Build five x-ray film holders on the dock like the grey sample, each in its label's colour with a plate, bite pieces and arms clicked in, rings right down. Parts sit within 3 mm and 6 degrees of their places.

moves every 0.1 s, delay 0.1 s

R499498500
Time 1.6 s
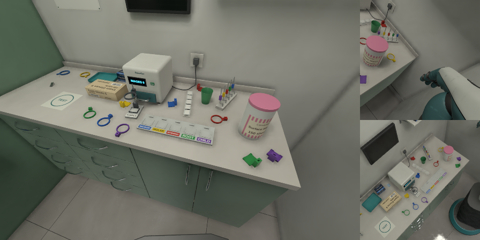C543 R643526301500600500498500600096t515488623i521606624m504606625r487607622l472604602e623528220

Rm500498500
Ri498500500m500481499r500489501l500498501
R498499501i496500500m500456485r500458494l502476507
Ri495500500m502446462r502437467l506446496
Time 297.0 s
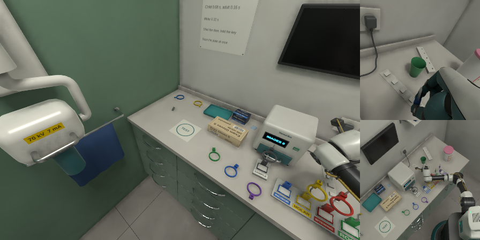C540 R659628332508596527598498480002t516534624i516557625m507545563r490543556l478542551e616593243

B522535491
B518528493
B513521495
B509515496
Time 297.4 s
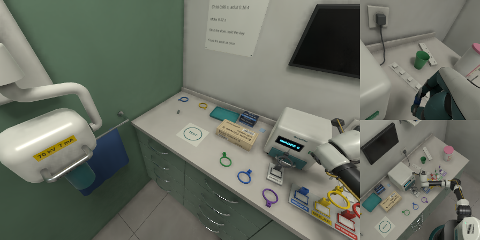C540 R660628332508596527598498480002t516534624i516557625m507545563r490543556l478542551e618593243

B505508498
hold
hold
hold
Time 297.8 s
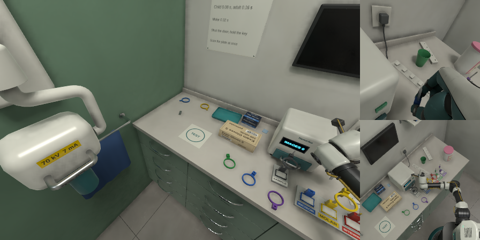C540 R659628332508596528598498480002t516534624i516557625m507545563r490543556l478542551e618593243

hold
hold
hold
hold
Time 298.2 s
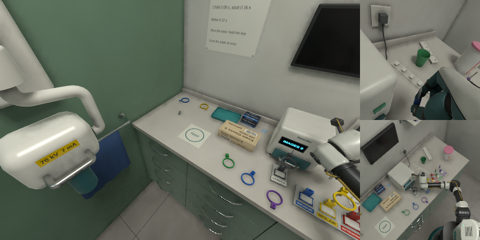C540 R658628332508596528598498480002t516534624i516557625m507545563r490543556l478542551e617593243

hold
hold
R494497498500503499500
R487496496501506498500
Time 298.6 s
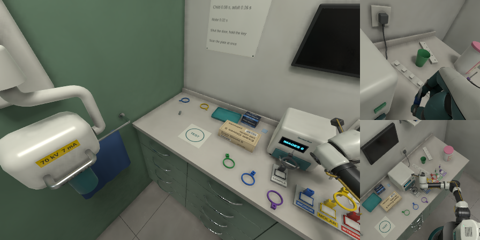C540 R659628332508596528598498480002t516534624i516557625m507545563r490543556l478542551e617593243

R482494493503509497500
R479494491503512497500
R476498487504514497500
R475503485505516497500
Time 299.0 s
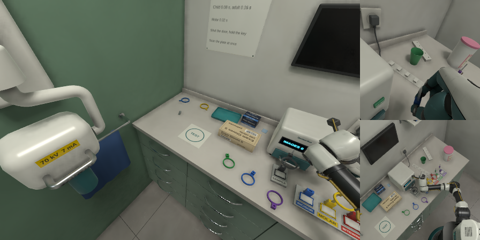C540 R651626329516594529594495465002t516534624i516557625m507545563r490543556l478542551e614599244

R476509482505516496500
R479513483505516497500
R485515488505514498500t502512496i501490497
R492514494505511499500
